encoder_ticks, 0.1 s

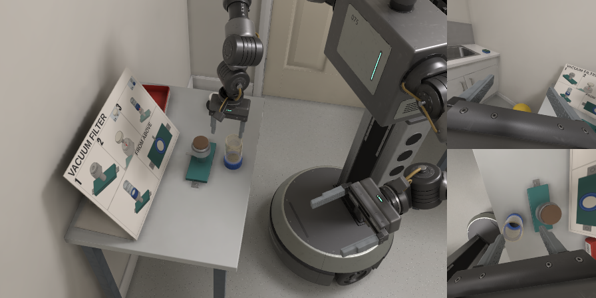R joints 108 0 -112 90 -66 14 -60, 528 -6 151, 7 3 -100, 87 -48 4, 72. L joints -7 69 43 142 -61 -35 -72, 486 476 364, 98 2 -18, 1 -100 -7, 110. Torso joints 714. Base. Camera 846 814 1133, -22 -60 -77, -94 33 2
3278,2047,772,3071,1299,2210,1360,72,1969,2835,2535,3659,1355,1650,1233,110,714,0,0,2048

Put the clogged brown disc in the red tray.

3257,2091,786,3085,1312,2118,1493,72,1969,2835,2535,3659,1355,1650,1232,110,714,0,0,2048
